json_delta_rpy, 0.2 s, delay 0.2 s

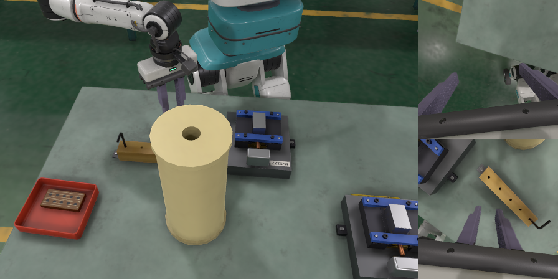R 312 -348 146, -2 1 -100, 18 -98 -2, 30. L 397 362 294, 0 0 -100, 0 -100 0, 128. Base. Camera 952 -484 790, -61 22 -76, 34 94 0

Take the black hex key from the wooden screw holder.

{"right": {"position": {"x": -2.2, "y": -48.4, "z": -3.2}, "rotation": {"roll": -0.4, "pitch": 0.6, "yaw": -12.4}}}
